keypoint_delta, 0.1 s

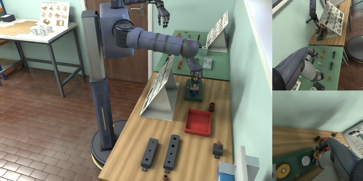R 348 739 1197, 0 100 0, 47 0 -88, 20, tips 14 28 124, 24 63 125, 6 63 125, -10 41 57, -22 40 52. L 189 579 1770, 0 100 0, -45 0 89, 57, tips 15 -11 124, 24 -82 125, 6 -83 126, -10 -40 66, -21 -40 59. Base. Camera 1672, -2 56 83, 100 4 0

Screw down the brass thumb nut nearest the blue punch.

R500499500513500487486500509t502517496i499492497m500493497r500500499l500500500 L499500499503500497499500505t500500500i500500500m500500500r500500500l500500500 B500500500
